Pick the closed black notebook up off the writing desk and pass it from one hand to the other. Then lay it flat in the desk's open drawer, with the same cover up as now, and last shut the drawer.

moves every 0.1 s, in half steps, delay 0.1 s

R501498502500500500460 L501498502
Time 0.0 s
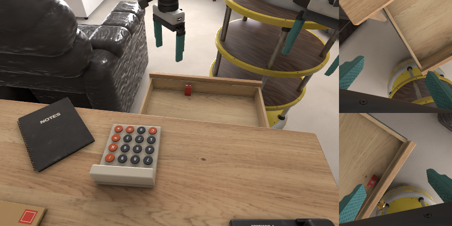C549 R499598411500600500440500580110e539472464 L593577365500600500440500580110e629443412

R498498501497502503460 L493500501500496500500
R496498501494502505460 L483500499498492501500
R490496501487506509500 L465502493497484503500
R486496502481510514460 L445502489498474504500
R480496501478512517466 L431504488498468507500
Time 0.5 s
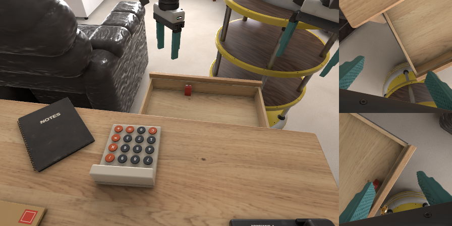C549 R497597410494600493443503582070e540469466 L587578364499600499433500574110e626444411

R479494500475512519500 L423504485497466508500
R476492500473514521500 L422504483497466508500
R476494500473514518500 L420504484495466510500
R472494501473516515500 L419506483495468512500
R470494502472518514500 L419506483496468514500
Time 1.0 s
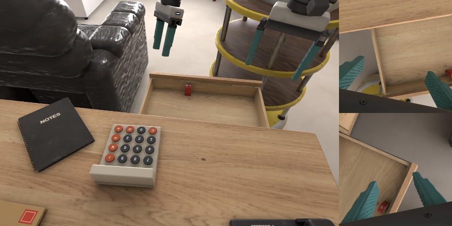C549 R490596410475593471453515587051e543463470 L565580359492600495413495549110e614449408

R466492500472518514500 L418504481496468517500
R465492499471518512500 L418504481496468517500
R463496497469518511500 L418504481494470518500
R462498499470518508500 L415504481494470521500
R459496496470516505500 L415504481496470522500
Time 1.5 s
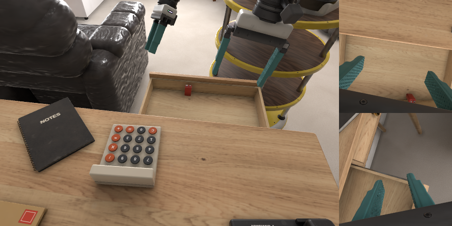C549 R480595409459578453466535588042e538464474 L541581353479597487404482520110e603454407

R458498494470516505500 L415502481496472522500
R454500492470518505500 L414502480495474525500
R452500491469516503500 L414504480497476527500
R451502489467516502500 L415504478497476527500
R448504489466516500500 L414502480495478528500
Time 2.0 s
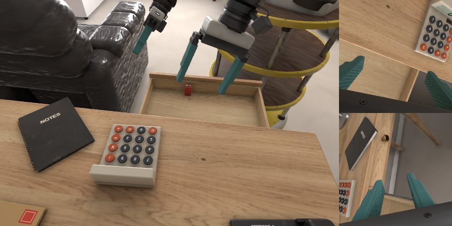C549 R467595407448561441479558579042e526473480 L517583347463590477408461496110e593462406

R447504488466514498500 L412500481495480531500
R447504488466514498500 L412500481495480531500
R447506485468512496500 L412500478495482531500
R447508485466512495500 L411500479495484534500
R447506485467512492500 L412500478495486534500
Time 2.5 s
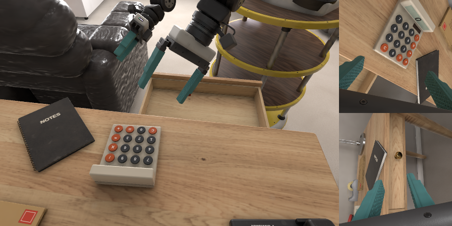C549 R451597403440542432491581558042e513489487 L491584341445575464425436481110e584472403

R452506484468510491500 L412500478493488535500
R456506485468510491500e473568515 L412498478493490535500
R460508487468510488500 L414498477492492536500
R464506489470508486500 L414498480489494536500
R465506490471508485500 L414498480489494536500e472604477
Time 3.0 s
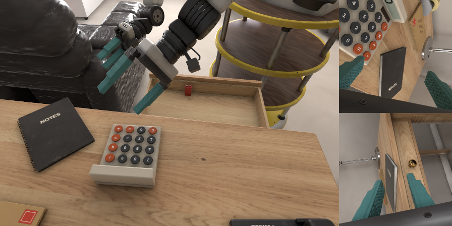C549 R438600398437527428505595531042e504507493 L466584335428552454452415479110e579490393

R472504492477506488500 L415494481488496535500
R483502496483504493500 L421496482486498533500
R492498499492502497500 L440496483488498526500
L464496489492500518500
R503498500 L480494496494500511500
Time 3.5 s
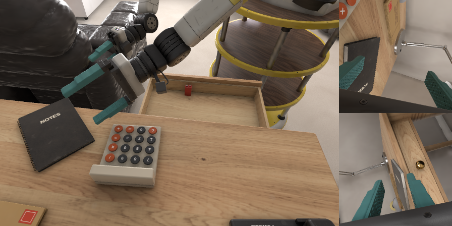C549 R432601397435521427514598516042e501518497 L445584330419526447478403486110e571517391

hold
L501498502
hold
hold
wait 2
R506496500 L504496502
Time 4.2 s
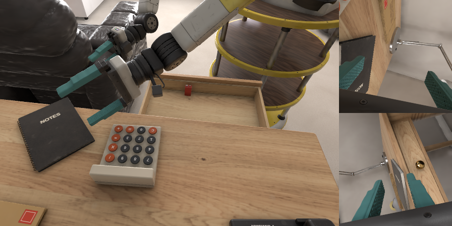C549 R432601397435521427514598516042e501518497 L443584329418522447481403488110e570522391

hold
R503496500
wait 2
L497504500
L490510495
L481520487
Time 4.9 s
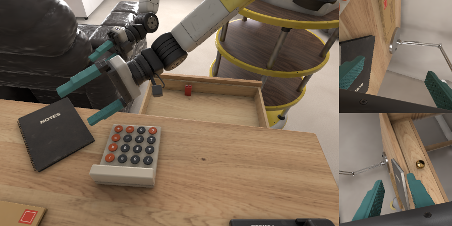C549 R433600397435521427514598516042e501517497 L443584329418523447481403488110e570522391

L477530483501500502500
L481534487
L488530492
L497524497
L504516502
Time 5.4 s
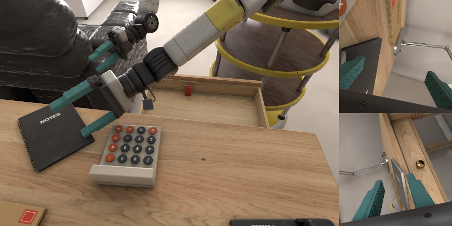C549 R433601397435521427514598516042e501517497 L437592325418523447481403488110e565540397

L507508508
L508510512
L513510521
L516510528
L519510531
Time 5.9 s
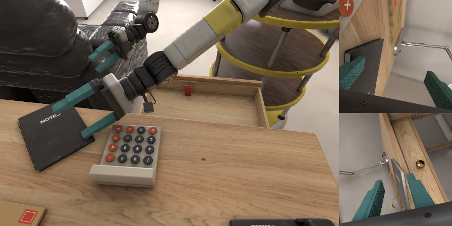C549 R433601397435521427514598516042e501517497 L438594326418521446482402489108e566540397

L522510534
L523510538
L523510541
L522510544
L524510546
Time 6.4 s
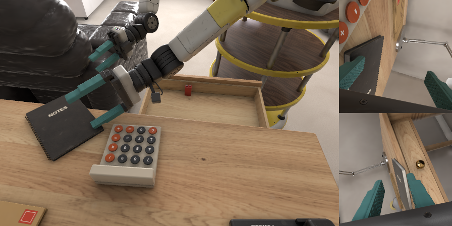C549 R433601397435521427514598516042e501518497 L442594335418521446483402489108e568529393

L524510543
L523508538
L518500530
L516490518503504497500
L529476506500508500500
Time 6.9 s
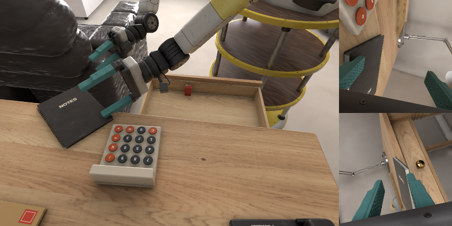C549 R433601397435521427514598516042e501518497 L447594344418521447482402488110e569522392

L547462499498514501460
R505498493498500501500 L570464498498522504460
R504500483 L588468498498528507460
R505502469497498503500 L599472499498530510460
R507502459495496504500 L601470500498532510460
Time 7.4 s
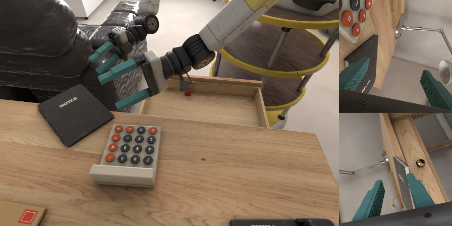C549 R433601395435520426514598515042e501519496 L462586345410519460483402492083e585511380

R506504452494496505500 L596472501497532508472e596484452
R508504448494496505500 L589476502498528507500
R509504450494498505500 L568484502500522506500
R507502457495498504500 L545486500498514504500
R505502469497498503500 L521492503498508504500
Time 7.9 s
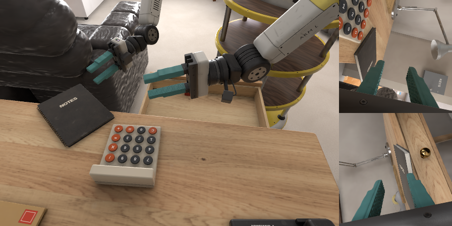C549 R434602381437513423509599510042e503528488 L486580344402512483488401498042e609505368

R503502482497498503500
hold
R503498500
L503498503
hold
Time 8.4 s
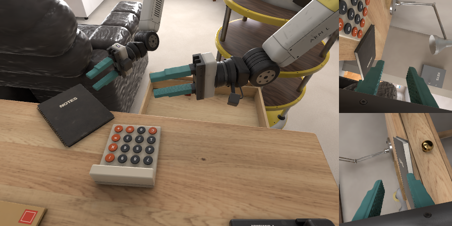C549 R435603376438511422507599509042e505532484 L488579344401510486490401499042e612505367

R501498502 L501498502
hold
R501498502
R500498503 L500498503
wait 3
R506506498498498501500
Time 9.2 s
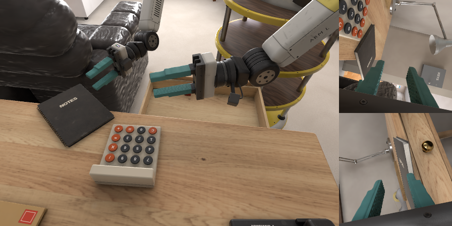C549 R435603376438511422507599509042e504532484 L488579344401510487490401499042e612506367

R509514492497496503500
R512524484494494505500
R512530477491492505500
R505526472494492505500
R498518470495494504500
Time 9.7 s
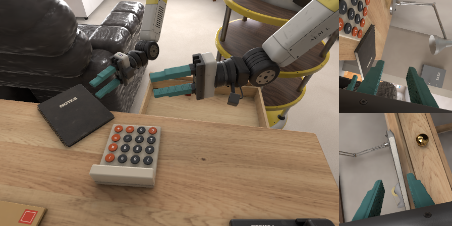C549 R437610371442505419503600504042e506541482 L488579344401510487490401499042e612505367

R489510469
R481502469
R479496470
R483498475500500500460
R488498484500500500460
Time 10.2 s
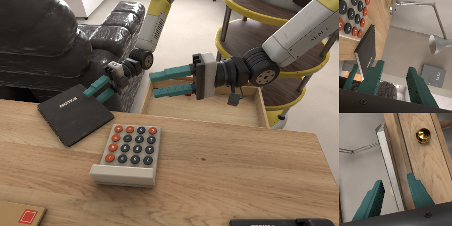C549 R432612362444503417502600503042e512552474 L488579344401510487490401499042e612505367

R493498492500502500460
hold
R501498502500500500461
hold
hold
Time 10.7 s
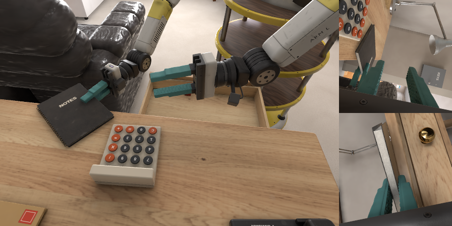C549 R431611360443502418502600502013e515556470 L488579344401510487490401499042e612505367

hold
hold
R505492506
R505482512
R508462522
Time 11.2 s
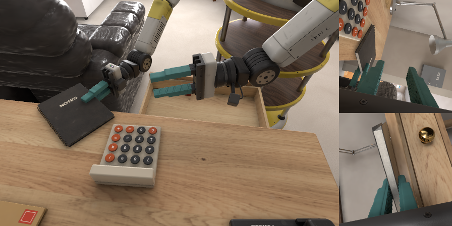C549 R431611361443503418502600502013e515556471 L488579344401510487490401499042e612506367

R516444534498496501500
R526432549497494503500 L501496502
R537432558497492503500 L503496503
R548436559497488503500 L512498511500504500500
R557444554496486501500 L527500519501512502500
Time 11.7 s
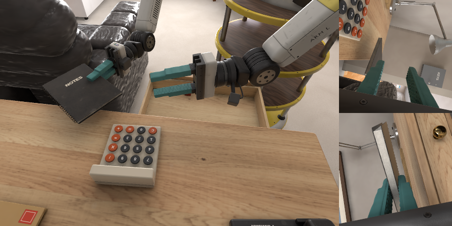C549 R438597373447504415502600504013e505534484 L489579345401510487490400499042e612505367

R574452542496482501500 L550502533501520504500
R587462530497480503500 L567504547500528506500
R596470523497478503500 L578504554499534508500
R602474517496476501500e500470518 L582504558501536510500
R604476516494476502500e500474513 L581506560501536507500
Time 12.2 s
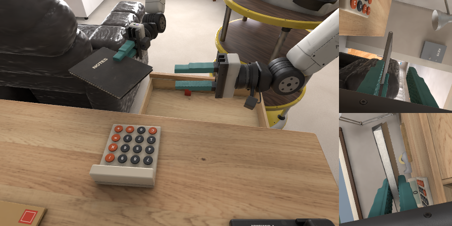C549 R461587382463503407501600503013e501516497 L505581356401505511495400500042e622505364

R602478517494476502500 L576504554501532507500
R597478517496478501500 L558502540500524506500
R588478513496480501500 L536500527500518503500
R566482509496484501500 L516500512
R542488506497490500500 L504498505
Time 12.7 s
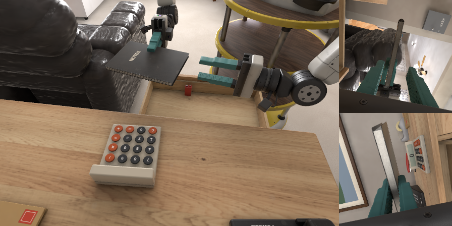C549 R487583387483501402500600501013e502508502 L521582366406501533499400500042e628506363

R521490503497494500500
R507494502
R501496502
hold
R501496502496500501500 L500498503501500502496
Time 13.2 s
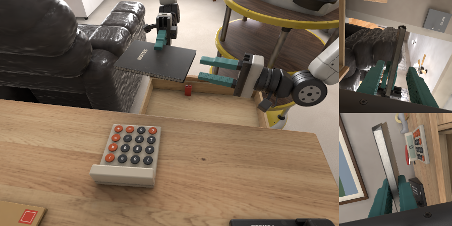C549 R490582387486501401500600501013e502507502 L521582366406501533499400500042e628506363

L492500507
L482500510
L468498515
L458498518
L455500521
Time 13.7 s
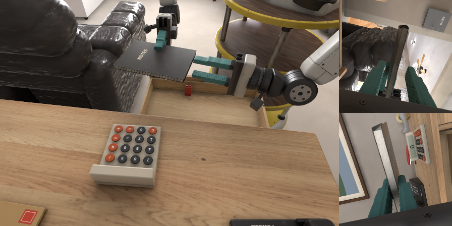C549 R490582387486500401500600500013e502508502 L515582369406500533500400500038e625508363

L458500518
L465498515
L475498511499500498462
L485498507
L494496502
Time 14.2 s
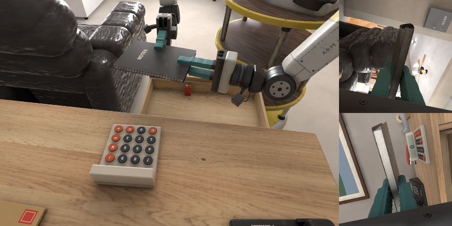C549 R490582387486500401500600500013e502508502 L505582372406500534500400500013e618509364

L498498501
hold
hold
R506496500500500500523
hold
hold
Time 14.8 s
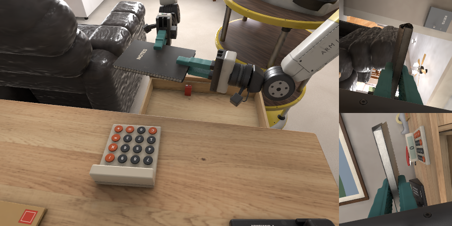C549 R490582387485501401500600501013e502507503 L505582372406500534500400499013e617509364

hold
L500494503500500503500
hold
R502500511
R504500526
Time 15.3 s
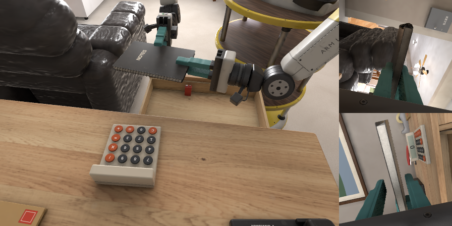C549 R491582387486500401500600500036e502507502 L505582373406501534499400500013e617509364

R509502547500498500500 L508502501500498500500
R518506569 L518514500500496497500
R528520581506496500500 L537532497498492491500
R543538577511490501500 L559550494495488485500
R556552568514486501500 L574564491494484481500
